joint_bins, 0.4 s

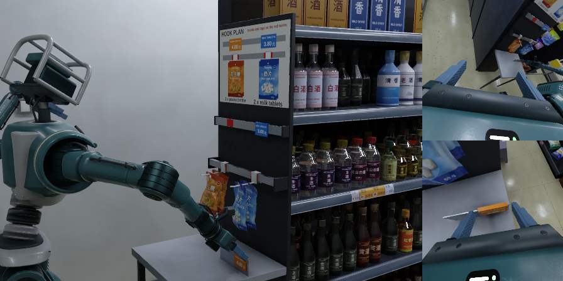R joints 89 63 -123 104 23 -35 -95, 543 -339 73, 70 0 -71, 1 -100 0, 80. L joints 107 133 -53 112 -39 91 -11, 184 466 484, 76 -43 -49, -32 -90 29, 110. Torso joints 387. Base. Camera -232 -1504 649, 50 85 -15, 86 -50 0

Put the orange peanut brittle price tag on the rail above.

121 122 130 117 124 134 134 186 128 128 128 128 128 128 128 255 128 128 128 128
